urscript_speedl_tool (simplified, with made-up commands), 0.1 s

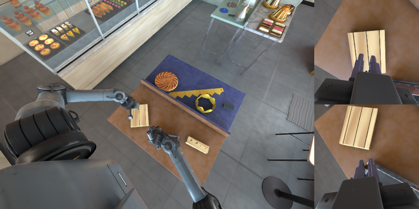R -43 841 175, -28 85 45, 89 5 46, 12. L -178 848 354, 4 97 26, 98 0 -18, 17. Base. Camera 1021, 0 91 41, 100 0 0

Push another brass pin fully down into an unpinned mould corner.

right: speedl(in_tool([0.003, -0.006, 0.012, 0.01, -0.03, -0.02]), a=5)
right: rq_move(235)
left: speedl(in_tool([0.000, 0.000, 0.000, 0.00, 0.00, 0.00]), a=5)
left: rq_move(208)
set_base([0.000, 0.000, 0.00])
